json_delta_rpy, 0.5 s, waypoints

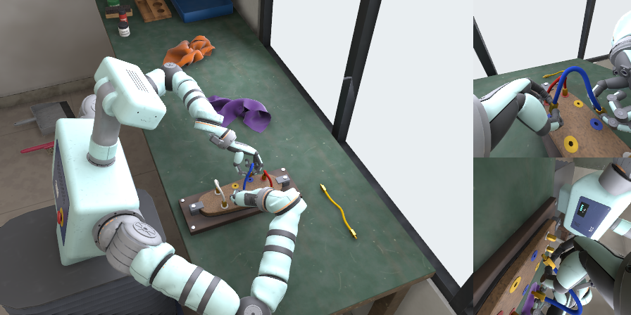R 463 -96 74, 24 79 -56, -96 29 0, 2, tips 15 27 90, 17 46 92, 5 38 53. L 508 -47 68, -12 -69 -72, -99 17 0, 3, tips 15 -27 91, 15 -48 92, 6 -38 52. Base. Camera 149 -820 1084, 25 62 -74, 93 -38 0

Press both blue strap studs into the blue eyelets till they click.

{"right": {"position": {"x": -0.3, "y": 0.8, "z": -2.0}, "rotation": {"roll": 0.1, "pitch": -0.1, "yaw": 0.4}, "grip": 0.00, "thumb": {"thumb_x": 0.9, "thumb_y": 10.2, "thumb_z": -4.1}, "index": {"index_x": 1.2, "index_y": -11.7, "index_z": -7.9}, "middle": {"middle_x": 0.0, "middle_y": 0.0, "middle_z": -0.1}}, "left": {"position": {"x": -0.2, "y": -0.1, "z": 0.1}, "grip": 0.00, "thumb": {"thumb_x": 1.3, "thumb_y": -5.7, "thumb_z": -2.2}, "index": {"index_x": 0.9, "index_y": 5.0, "index_z": -2.2}, "middle": {"middle_x": 0.0, "middle_y": 0.0, "middle_z": -0.1}}, "base": {"forward": -0.1, "left": 0.2, "turn_left": 0.0}}
